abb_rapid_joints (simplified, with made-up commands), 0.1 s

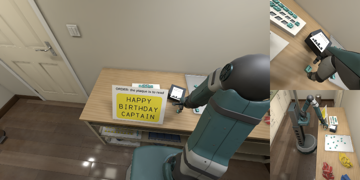R joints 16 21 138 -8 -4, 450 -98 48, -14 -1 -99, 97 -21 -14, 20, tips 15 23 124, 15 72 125, 6 43 74. Torso joints 620. Base. Camera 16 182 747, 63 7 -77, 12 -99 0
MoveAbsJ [15.9,20.8,138.0,-8.0,-4.2], v10, fine, tool0;
g_MoveTo 19.8;
Set_thumb [14.5,22.5,123.9];
Set_index [15.2,71.8,125.1];
Set_middle [5.8,43.0,74.3];
Set_torso [620.2];
Set_base [0.0,0.0,0.0];

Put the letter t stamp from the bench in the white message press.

MoveAbsJ [16.5,22.3,139.4,-12.7,1.7], v200, fine, tool0;
g_MoveTo 19.7;
Set_thumb [14.8,23.3,123.9];
Set_index [15.0,71.6,125.1];
Set_middle [5.7,43.2,74.1];
